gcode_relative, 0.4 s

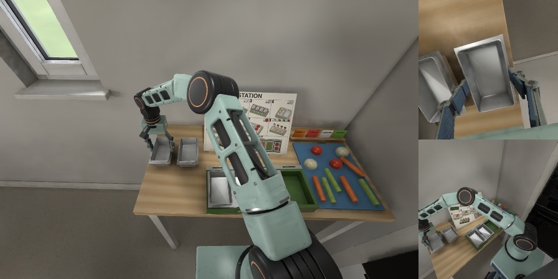R 548 361 918, -1 0 -100, 2 100 0, 86. Base. Camera -1 134 1577, 67 -1 -74, -1 -100 0

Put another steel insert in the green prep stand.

G91 G1 X-1.1 Y-3.1 Z22.1 A0.0 B0.0 C0.0 S77.7
